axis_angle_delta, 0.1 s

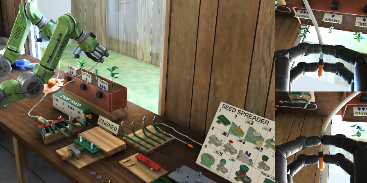R 594 -308 1228, 66 -13 -74, 5 99 -13, 0, tips 18 -7 129, 18 7 129, -18 10 128, -18 -11 128. L 594 3 1234, 65 -24 -72, 9 97 -24, 0, tips 17 5 130, 18 -5 129, -18 -11 129, -18 10 129. Base. Camera -472 -1643 1798, 64 66 -40, 72 -69 2

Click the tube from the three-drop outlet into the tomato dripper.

right position: -0.1 0.5 0.2; rotation: -0.88 -0.33 0.34 0.1; thumb: 0.1 2.1 -1.9; index: 0.0 -3.2 -2.9; middle: 0.0 -2.9 -2.5; ring: 0.0 3.1 -2.5
left position: -0.1 0.5 0.1; rotation: -0.85 -0.44 0.28 0.1; thumb: 0.1 -2.0 -1.8; index: 0.0 3.0 -2.9; middle: 0.0 3.0 -2.6; ring: 0.0 -3.1 -2.6
